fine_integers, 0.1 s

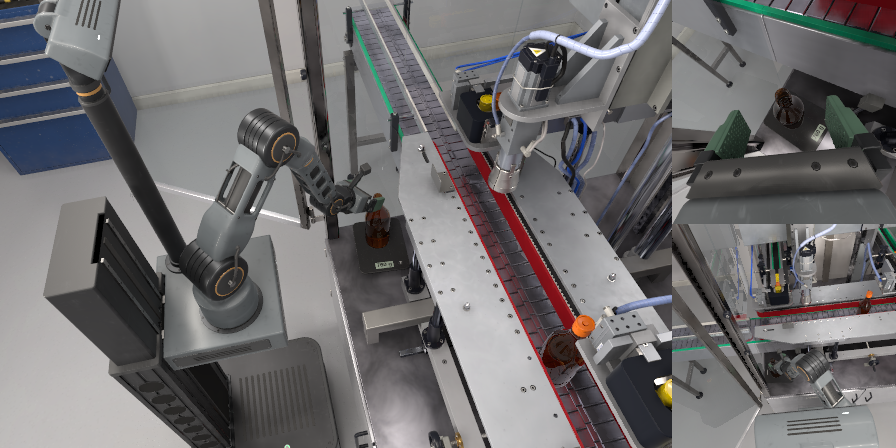R 472 290 941, 67 47 -58, 57 -82 0, 94. Camera 262 -647 2019, 7 62 -78, 98 -20 -6
47185,29047,94139,-24535,-7770,-12619,9373

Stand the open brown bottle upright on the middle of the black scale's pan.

46598,28669,96064,-24828,-7865,-12210,9373
